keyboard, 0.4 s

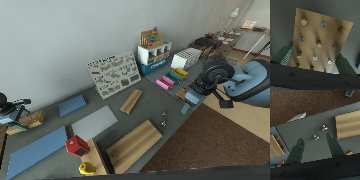R 250 358 244, 0 100 0, -81 0 -59, 52. L -668 532 261, 0 100 0, 44 0 -90, 90. Base. Head -3 45. Camera 1345, 0 70 71, 100 0 0

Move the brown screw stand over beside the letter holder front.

L> d62 r39 w20 q1 x10
